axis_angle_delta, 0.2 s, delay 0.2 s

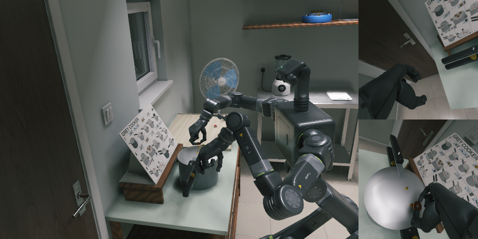R 480 -186 184, 1 0 -100, 87 49 1, 13, tips 18 27 107, 18 65 109, 6 45 65, -10 42 58, -22 41 53. L 460 260 304, -1 0 -100, -100 -2 1, 44, tips 15 -17 124, 24 -76 125, 6 -77 126, -10 -41 66, -21 -39 60. Base. Camera 546 1216 911, 2 -93 -38, -100 1 -7

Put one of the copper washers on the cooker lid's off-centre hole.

right position: -0.1 -0.1 0.0; gripper: 0.0; thumb: -0.1 0.3 -0.2; index: 0.1 -0.6 -0.3; middle: 0.0 0.0 0.0; ring: 0.0 0.0 0.0; little: 0.0 0.0 0.0
left position: 0.0 0.0 0.0; gripper: 4.4; thumb: 0.0 0.0 0.0; index: 0.0 0.0 0.0; middle: 0.0 0.1 0.0; ring: 0.0 0.0 0.0; little: 0.0 0.0 0.0
base: 0.0 0.0 0.0
